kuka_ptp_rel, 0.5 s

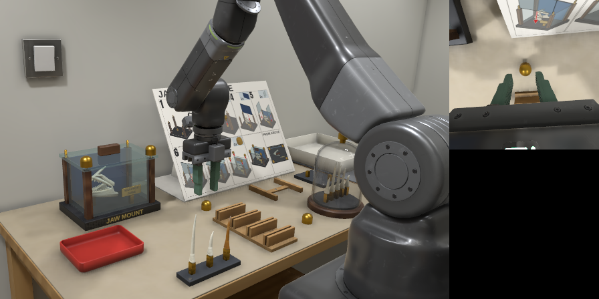R joints 3 53 82 0 45 -3, 590 -91 57, 0 0 -100, 0 -100 0, 37. Torso joints 494. Base. Camera -178 545 436, 72 -64 -27, -66 -75 4

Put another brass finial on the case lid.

PTP_REL {A1 0.25, A2 3.42, A3 -0.24, A4 0.00, A5 -3.11, A6 -2.44}
